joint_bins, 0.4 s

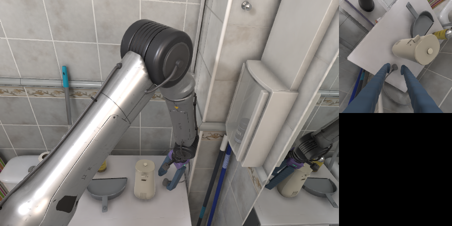R joints 46 45 117 64 19 -50, 587 -406 88, 33 9 -94, 79 52 32, 56. Torso joints 329. Camera -126 -298 1050, 80 -10 -59, -6 -99 8

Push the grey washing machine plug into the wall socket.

123 136 131 170 120 88 64 128
